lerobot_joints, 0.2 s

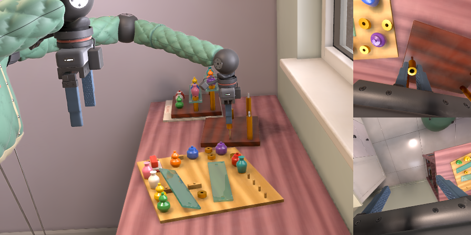R joints 145 87 -121 123 -75 108 -143, 524 -526 1180, 0 0 -100, 0 100 0, 110. L joints 86 51 -97 95 86 -80 43, 827 316 859, 0 0 -100, 3 100 0, 19. Torso joints 637. Base. Camera 755 -1461 1463, -6 95 -31, 100 4 -7
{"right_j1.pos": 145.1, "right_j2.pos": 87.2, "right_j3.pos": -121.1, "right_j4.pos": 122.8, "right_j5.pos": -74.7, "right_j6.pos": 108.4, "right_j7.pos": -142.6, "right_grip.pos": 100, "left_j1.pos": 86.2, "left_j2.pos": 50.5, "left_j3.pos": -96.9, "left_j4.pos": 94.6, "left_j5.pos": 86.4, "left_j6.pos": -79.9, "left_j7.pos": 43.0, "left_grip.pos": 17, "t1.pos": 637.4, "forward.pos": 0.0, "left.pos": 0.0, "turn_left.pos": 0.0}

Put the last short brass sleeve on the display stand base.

{"right_j1.pos": 145.1, "right_j2.pos": 87.2, "right_j3.pos": -121.1, "right_j4.pos": 122.8, "right_j5.pos": -74.7, "right_j6.pos": 108.4, "right_j7.pos": -142.6, "right_grip.pos": 100, "left_j1.pos": 84.4, "left_j2.pos": 50.1, "left_j3.pos": -97.1, "left_j4.pos": 93.8, "left_j5.pos": 85.3, "left_j6.pos": -78.4, "left_j7.pos": 42.8, "left_grip.pos": 13, "t1.pos": 637.4, "forward.pos": 0.0, "left.pos": 0.0, "turn_left.pos": 0.0}
